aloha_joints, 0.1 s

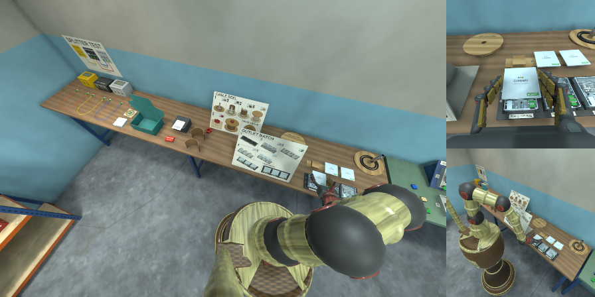R joints 70 8 91 67 -60 -48 -166, 378 -438 930, 78 -27 -56, -32 -95 1, 85. Torso joints 400. Base. Camera 38 189 1876, 50 2 -86, 3 -100 0
[1.225, 0.134, 1.593, 1.171, -1.048, -0.837, -2.899, 0.64, 0.400, 0.000, 0.000, 0.000]

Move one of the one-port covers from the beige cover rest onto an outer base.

[1.252, 0.171, 1.607, 1.149, -1.063, -0.854, -2.923, 0.57, 0.400, 0.000, 0.000, 0.000]
